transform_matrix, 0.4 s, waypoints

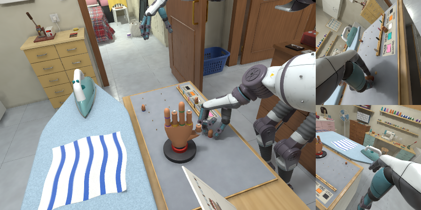R 662 -364 267, -6 25 -97, 97 24 0, 119, tips 21 -14 152, 30 130 154, 6 130 154. L 606 174 32, 28 25 -93, -71 70 -3, 6, tips 21 -38 153, 24 -75 155, 9 -54 92. Camera 872 661 573, -13 -79 -60, -97 22 -10
right matrix: -0.230 0.971 -0.063 0.662 0.938 0.238 0.252 -0.364 0.260 -0.002 -0.966 0.267; gripper: 0.119; thumb: 0.021 -0.014 0.152; index: 0.030 0.130 0.154; middle: 0.006 0.130 0.154
left matrix: -0.643 -0.711 0.284 0.606 -0.667 0.702 0.248 0.174 -0.376 -0.031 -0.926 0.032; gripper: 0.006; thumb: 0.021 -0.038 0.153; index: 0.024 -0.075 0.155; middle: 0.009 -0.054 0.092

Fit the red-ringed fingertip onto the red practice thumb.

right matrix: -0.230 0.971 -0.063 0.662 0.938 0.238 0.252 -0.363 0.260 -0.002 -0.966 0.267; thumb: 0.021 -0.013 0.152; middle: 0.006 0.130 0.155
left matrix: -0.643 -0.711 0.284 0.607 -0.667 0.702 0.248 0.175 -0.376 -0.030 -0.926 0.048; gripper: 0.000; thumb: 0.023 -0.056 0.148; index: 0.027 -0.057 0.149; middle: 0.009 -0.053 0.088
